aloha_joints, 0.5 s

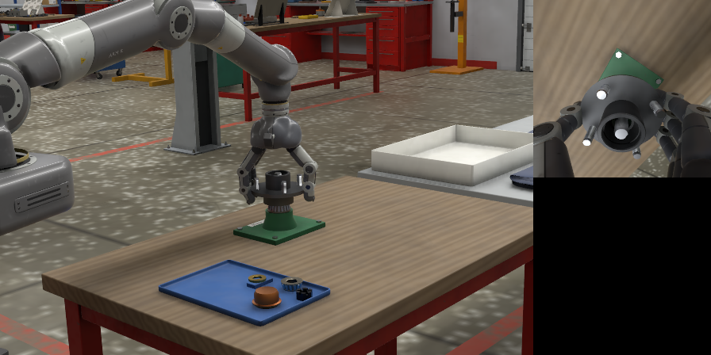R joints 11 71 12 46 -34 76 -129, 804 -87 93, 0 0 -100, -27 96 0, 111, tips 0 -71 176, 30 56 178, 0 64 178, -30 55 178. Torso joints 882. Base. Camera -849 -1024 599, 84 49 -24, 50 -87 -4
[0.198, 1.239, 0.209, 0.798, -0.591, 1.322, -2.252, 0.73, 0.000, -0.071, 0.176, 0.030, 0.056, 0.178, 0.000, 0.064, 0.178, -0.030, 0.055, 0.178, 0.882, 0.000, 0.000, 0.000]

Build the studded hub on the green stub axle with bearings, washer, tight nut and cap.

[0.199, 1.253, 0.210, 0.804, -0.586, 1.295, -2.240, 0.63, 0.000, -0.036, 0.175, 0.030, 0.041, 0.177, 0.000, 0.037, 0.177, -0.030, 0.042, 0.178, 0.882, 0.000, 0.000, 0.000]
